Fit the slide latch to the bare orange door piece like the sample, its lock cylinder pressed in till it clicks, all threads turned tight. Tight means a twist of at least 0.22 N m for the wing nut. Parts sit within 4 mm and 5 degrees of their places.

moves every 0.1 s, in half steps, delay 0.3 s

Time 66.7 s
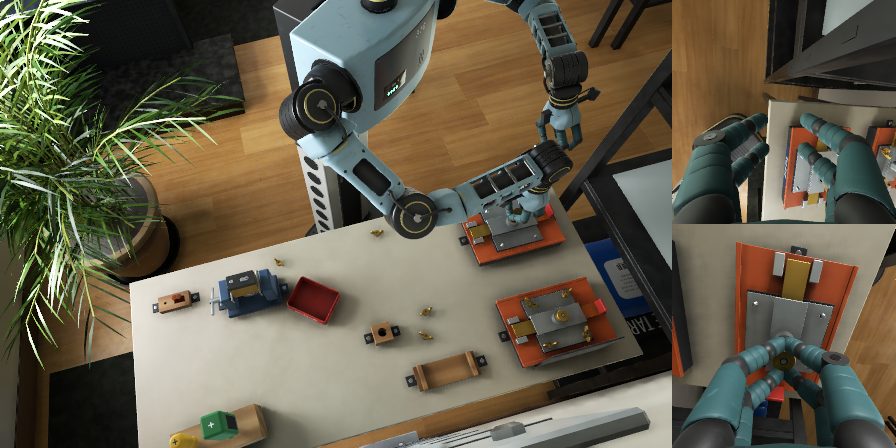C564 R594758378500600500459500591000t519496630i519505631m481504631r481495631e521707351 L621746420521596482532476408033t519525631i519476631m481476631r481524631e602701502

R501518498
R501518498
R501518498
R500516498
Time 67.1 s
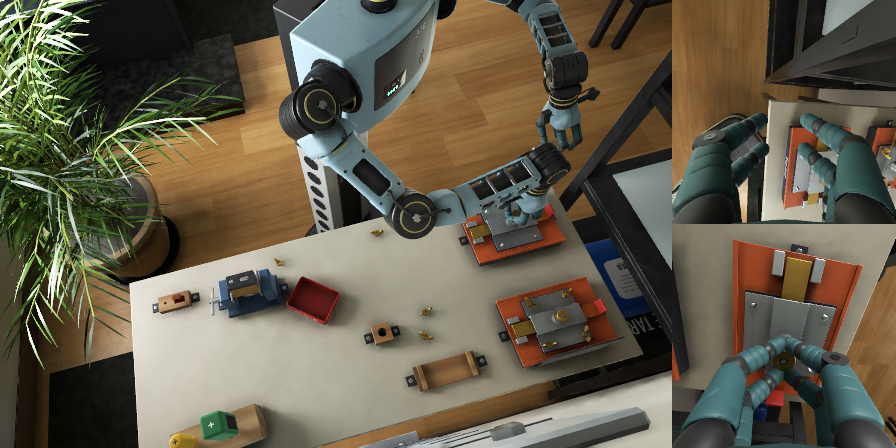C564 R593761378500600500459500591000t519496630i519505631m481504631r481495631e521707351 L621746420521596482532476408033t519525631i519476631m481476631r481524631e602701502

R500516498
R499514496
hold
hold
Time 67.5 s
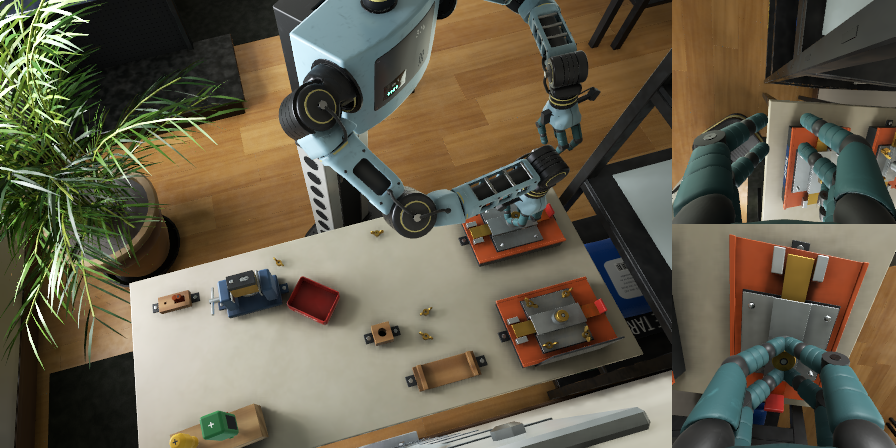C564 R594763378500600500459500591000t519496630i519505631m481504631r481495631e521708352 L621746420521596482532476408033t519525631i519476631m481476631r481524631e602701502

hold
Rt500521486i500468476m500469476r500531477 L501504496
Rt500509494i500483489m500484490r500516490
Rt499494499i500503498m500504498r500497498
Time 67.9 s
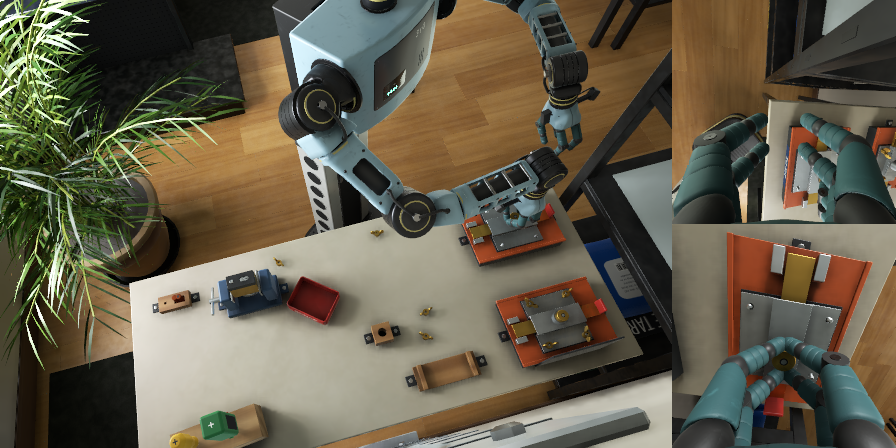C564 R593764378500600500459500591000t519496630i519505631m481504631r481495631e521708352 L621746420521596482532476408033t519525631i519476631m481476631r481524631e602701502

Rt499488501i500510500m500511500r500489500
Ri500510501m500511501r500490501
Ri500509502
hold
Ri500502500
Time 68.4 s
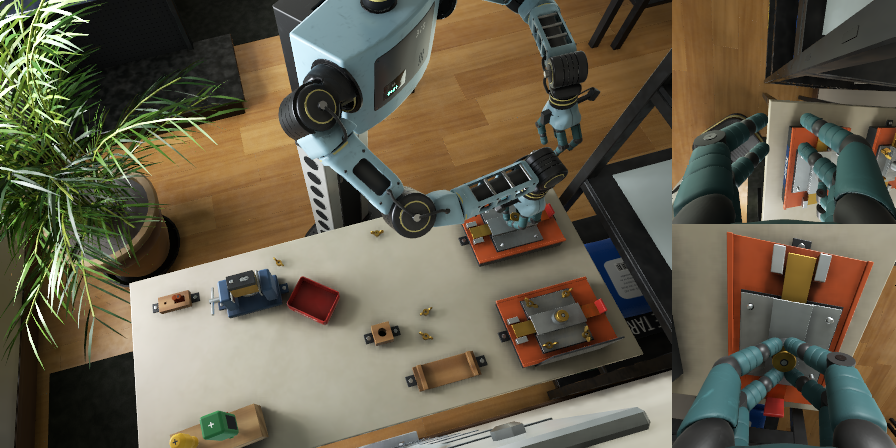C564 R594765378500600500459500591006t518488630i519510630m481510630r481489630e521708352 L621746420521596482532476408033t519525631i519476631m481476631r481524631e602701502

R500496498
R501484498
R497476495
R488476491
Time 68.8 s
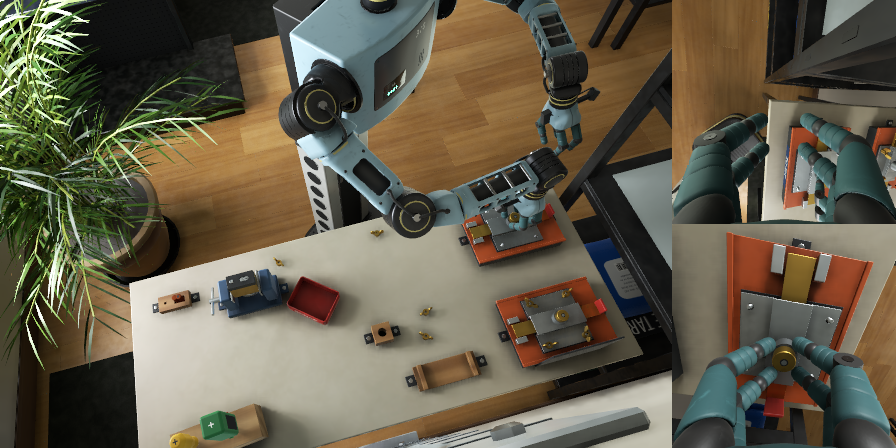C564 R593765378500600500459500591016t518484631i519516631m481516631r481484631e520708352 L621746420521596482532476408033t519525631i519476631m481476631r481524631e602701502

R481484490
hold
R492498494
hold
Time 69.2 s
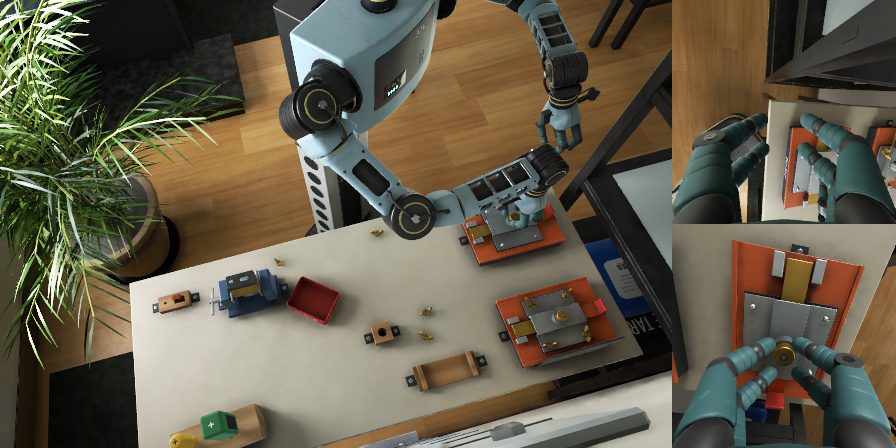C564 R593761378500600500459501591016t518484631i519516631m481516631r481484631e520707351 L621746420521596482532476408033t519525631i519476631m481476631r481524631e602701502

hold
hold
hold
R497502497t500505500i500495500m500495500r500505500
R495504495
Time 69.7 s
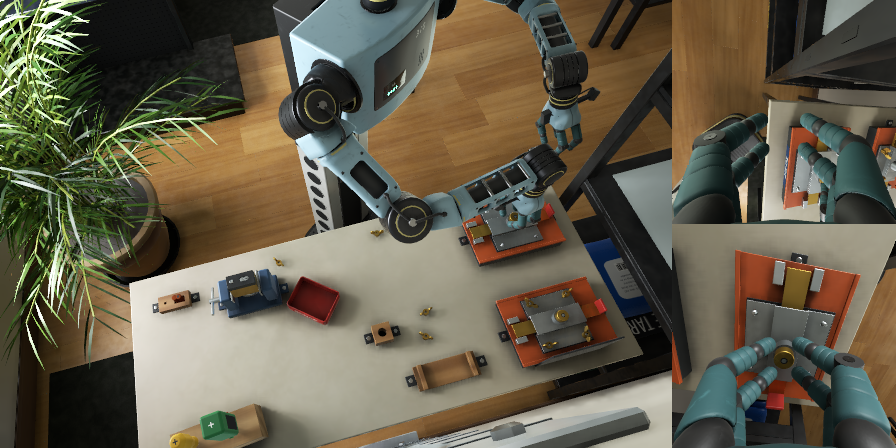C564 R591760377500600500459500591016t518484631i519516631m481516631r481484631e519708349 L621746420521596482532476408033t519525631i519476631m481476631r481524631e602701502

R490504494t500505500m500495500
R488504493t500505500i500495500m500495500r500505500
R490506492t500505500i500495500m500495500r500505500
R492510494t500505500m500495500r500505500
R497514495t500504500i500495500m500495500r500505500
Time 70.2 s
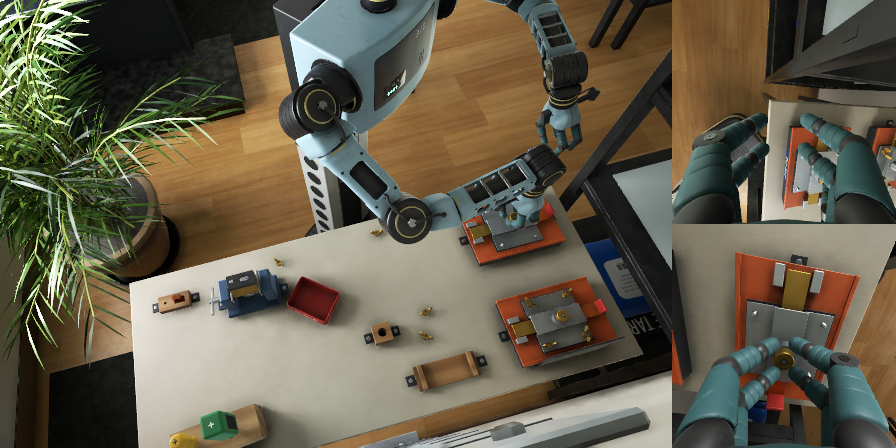C564 R591760377500600500459501591007t518489631i519512631m481512631r481488631e518708349 L621746420521596482532476408033t519525631i519476631m481476631r481524631e602701502

R499516496t500503499i500497499m500496499r500503499
R499516496t500511495i500484492m500484492r500516492
R501522496t500514493i500480489m500480489r500520489
R501524496t500506497i500490496m500490496r500510496
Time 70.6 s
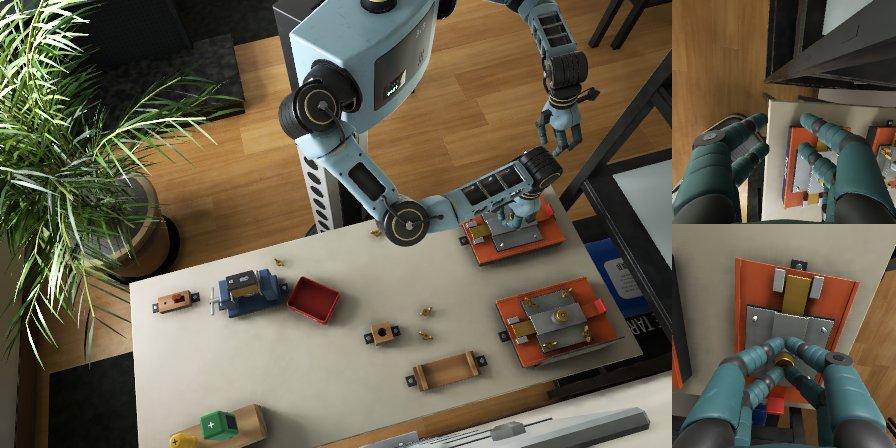C564 R589761376500600500459500591000t518494631i519508631m481507631r481493631e517709348 L621746420521596482532476408033t519525631i519476631m481476631r481524631e602701502

R501528494t500502499i500496499m500496499r500504499
R501530494i500496498r500503499
Rt500502499i500496498m500497499
Rm500497499 L505504495500500500500
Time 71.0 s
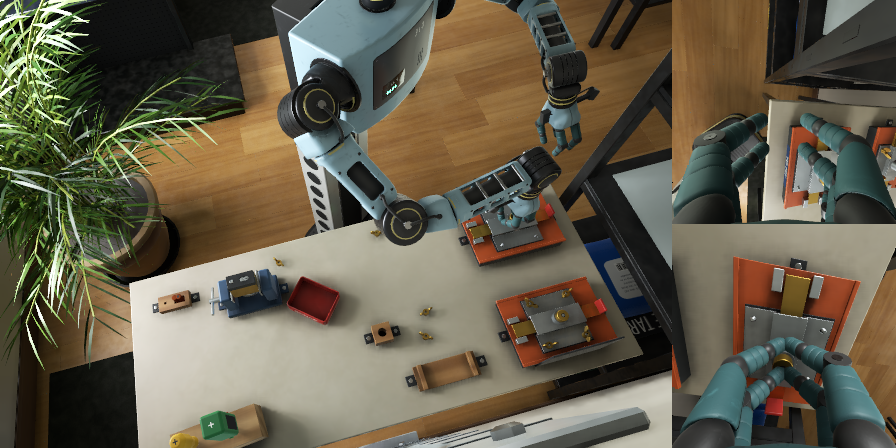C564 R589761377501600500459501591000t518496631i519506631m481506630r481495630e517709348 L621746420521596482532476408033t519525631i519476631m481476631r481524631e602701502

Rr500502499
Ri500496498m500498499
Rt500502499
Rm500498500r500501500 L503504493
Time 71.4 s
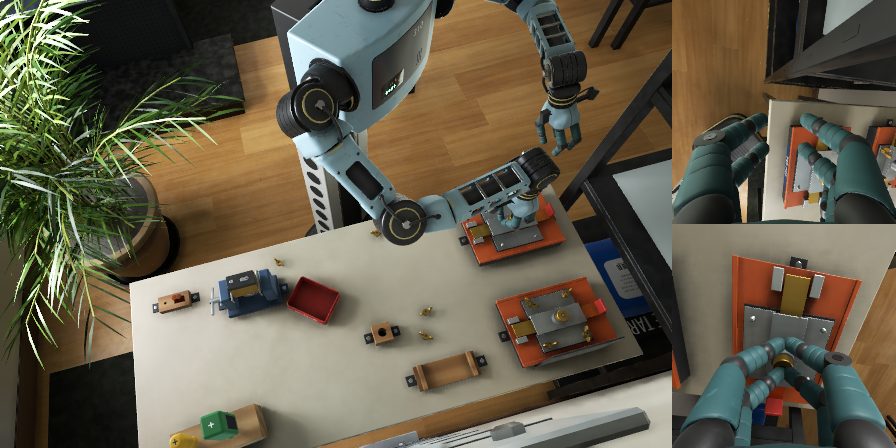C564 R589762377502600500459501591000t518495631i519507631m481506630r481495630e517709348 L621746420521596482532476408033t519525631i519476631m481476631r481524631e602701502

R501516494t500501499i500498499m500500501r500499501
R501500494t500495500i500503500m500505502r500494502
R508492498t500490500i500509500m500511502r500488502
R519490504t500489500i500510500m500513502r500486502
R527498510m500512502r500487502
R523510511t500497500i500504500m500505501r500495501
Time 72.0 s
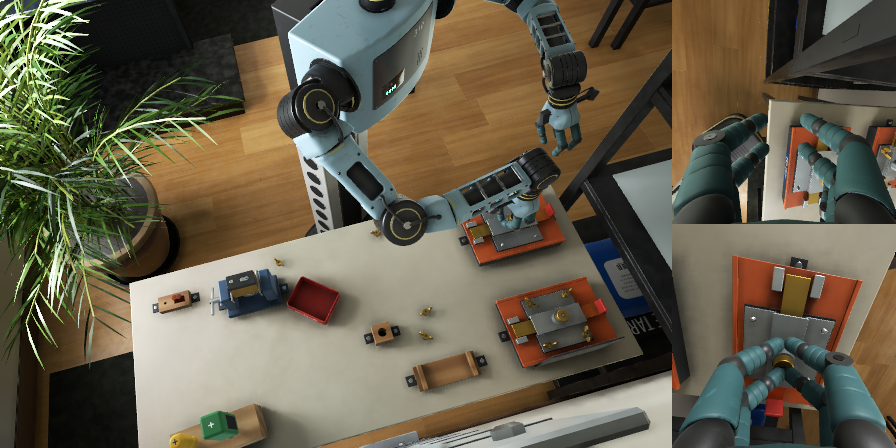C564 R589762376501600500459500591000t518492631i519508631m481507629r481493629e517709348 L621746420521596482532476408033t519525631i519476631m481476631r481524631e602701502

R516520507i500501500m500501500
R509526502m500499500r500501500
R503524497m500498500r500502500
hold
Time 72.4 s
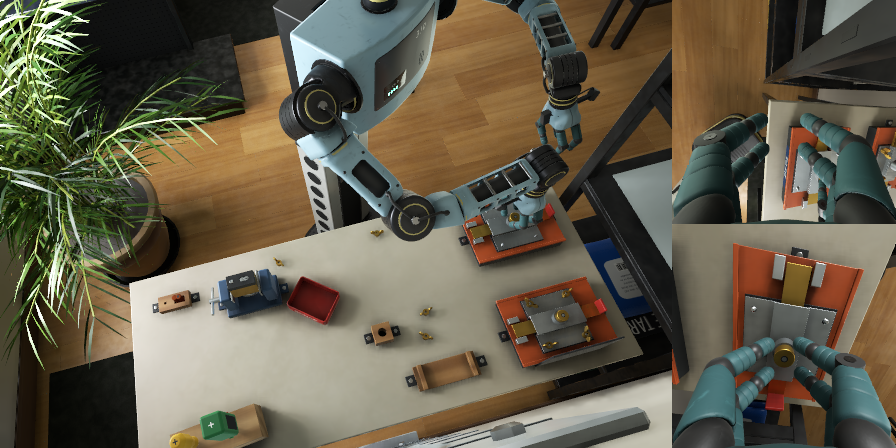C564 R593761378500600500459500591018t518483631i519517631m481519631r481481631e520707350 L621746420521596482532476408033t519525631i519476631m481476631r481524631e602701502

Rt500501500i500499500
Rm500499500r500501500
hold
Rm500499500r500501500
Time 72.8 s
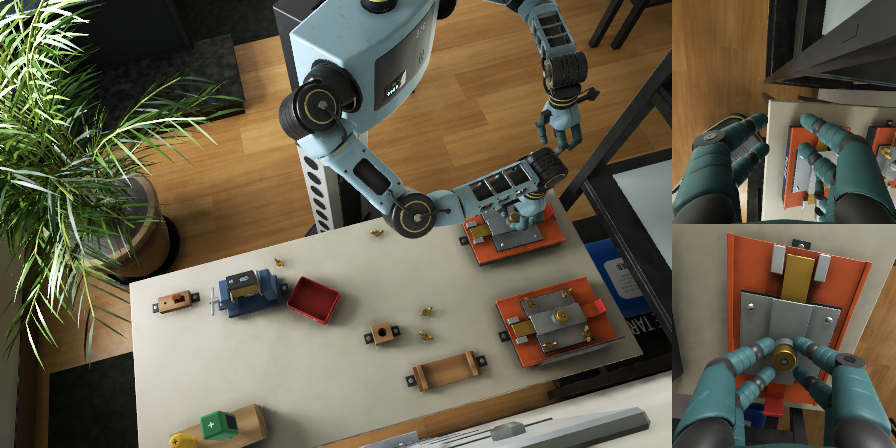C564 R593764378500600500459500591018t518483631i519517631m481518631r481482631e521708352 L621746420521596482532476408033t519525631i519476631m481476631r481524631e602701502

hold
Rt500504500i500496500m500496500r500505500
Rm500496500
Rt500504500i500496500m500495500r500505500
Rt500504500i500496500m500495500r500505500
R501504498t500504500i500496500m500495500r500505500
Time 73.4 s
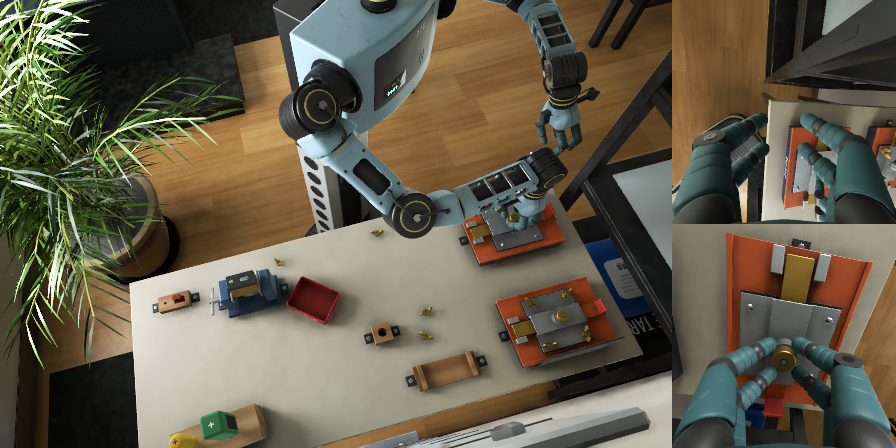C564 R593764378500600500459500591015t518485631i519516631m481516631r481484631e521708352 L621746420521596482532476408033t519525631i519476631m481476631r481524631e602701502

Rt500504500i500496500m500495500r500505500
Rt500504500i500496500m500495500r500505500
Rt500504500i500496500m500495500r500505500
Rt500504500i500496500
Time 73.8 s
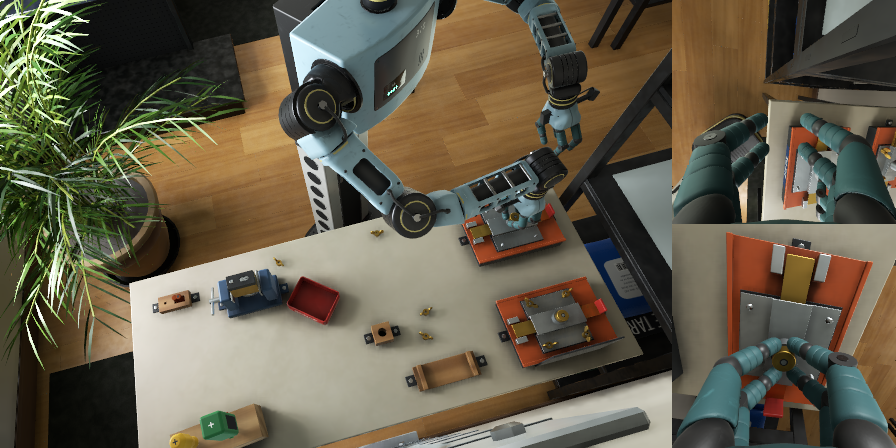C564 R593764378500600500459500591005t518490631i519511631m481510631r481490631e521708352 L621746420521596482532476408033t519525631i519476631m481476631r481524631e602701502

Rt500505498i500493497m500492496r500509496
Rt500515492i500478488m500477487r500524486
Rt500523485i500467476m500465475r500535474
R500502498t500525484i500465474m500463472r500536472
R500498498
R499496496t500518489i500472481m500470480r500530480
